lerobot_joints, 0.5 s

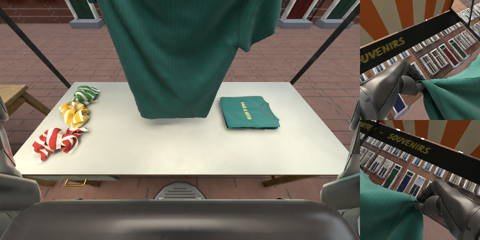R joints 83 50 -26 109 63 -64 31, 500 -211 1481, 71 41 -58, 56 18 81, 0, tips 15 38 125, 21 50 126, 4 47 126, -12 47 122, -28 49 110. L joints 89 47 -27 101 70 -65 18, 498 212 1518, 71 -41 -58, -50 29 -82, 0, tips 15 -38 125, 22 -51 126, 3 -50 125, -12 -47 122, -28 -49 109. Torso joints 381. Base. Head 0 54. Camera 66 0 1463, 59 0 -81, 0 -100 0
{"right_j1.pos": 83.2, "right_j2.pos": 49.8, "right_j3.pos": -26.5, "right_j4.pos": 109.0, "right_j5.pos": 62.8, "right_j6.pos": -63.8, "right_j7.pos": 30.6, "right_grip.pos": 0, "right_thumb_x.pos": 15.0, "right_thumb_y.pos": 38.1, "right_thumb_z.pos": 125.0, "right_index_x.pos": 20.6, "right_index_y.pos": 50.2, "right_index_z.pos": 125.6, "right_middle_x.pos": 4.1, "right_middle_y.pos": 47.1, "right_middle_z.pos": 125.7, "right_ring_x.pos": -12.3, "right_ring_y.pos": 46.9, "right_ring_z.pos": 121.9, "right_little_x.pos": -27.9, "right_little_y.pos": 48.8, "right_little_z.pos": 109.6, "left_j1.pos": 89.5, "left_j2.pos": 47.0, "left_j3.pos": -26.6, "left_j4.pos": 101.4, "left_j5.pos": 69.9, "left_j6.pos": -65.1, "left_j7.pos": 18.2, "left_grip.pos": 0, "left_thumb_x.pos": 14.7, "left_thumb_y.pos": -38.0, "left_thumb_z.pos": 124.8, "left_index_x.pos": 22.0, "left_index_y.pos": -50.6, "left_index_z.pos": 125.8, "left_middle_x.pos": 3.2, "left_middle_y.pos": -49.8, "left_middle_z.pos": 124.7, "left_ring_x.pos": -12.2, "left_ring_y.pos": -46.8, "left_ring_z.pos": 121.6, "left_little_x.pos": -27.9, "left_little_y.pos": -49.1, "left_little_z.pos": 109.4, "t1.pos": 380.9, "forward.pos": 0.0, "left.pos": 0.0, "turn_left.pos": 0.0, "pan.pos": -0.1, "tilt.pos": 54.0}

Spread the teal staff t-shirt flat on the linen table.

{"right_j1.pos": 91.2, "right_j2.pos": 47.4, "right_j3.pos": -28.5, "right_j4.pos": 103.7, "right_j5.pos": 63.5, "right_j6.pos": -67.4, "right_j7.pos": 24.0, "right_grip.pos": 0, "right_thumb_x.pos": 19.2, "right_thumb_y.pos": 71.5, "right_thumb_z.pos": 108.6, "right_index_x.pos": 19.1, "right_index_y.pos": 30.6, "right_index_z.pos": 116.4, "right_middle_x.pos": 4.5, "right_middle_y.pos": 38.4, "right_middle_z.pos": 119.9, "right_ring_x.pos": -12.2, "right_ring_y.pos": 47.7, "right_ring_z.pos": 121.9, "right_little_x.pos": -28.0, "right_little_y.pos": 49.1, "right_little_z.pos": 109.6, "left_j1.pos": 91.0, "left_j2.pos": 47.0, "left_j3.pos": -28.3, "left_j4.pos": 103.1, "left_j5.pos": 63.9, "left_j6.pos": -67.1, "left_j7.pos": 23.0, "left_grip.pos": 0, "left_thumb_x.pos": 19.0, "left_thumb_y.pos": -70.8, "left_thumb_z.pos": 108.3, "left_index_x.pos": 19.3, "left_index_y.pos": -30.5, "left_index_z.pos": 116.7, "left_middle_x.pos": 4.6, "left_middle_y.pos": -41.5, "left_middle_z.pos": 120.0, "left_ring_x.pos": -12.2, "left_ring_y.pos": -47.4, "left_ring_z.pos": 121.6, "left_little_x.pos": -27.8, "left_little_y.pos": -49.1, "left_little_z.pos": 109.4, "t1.pos": 380.9, "forward.pos": 0.0, "left.pos": -0.1, "turn_left.pos": 0.0, "pan.pos": -0.1, "tilt.pos": 54.0}
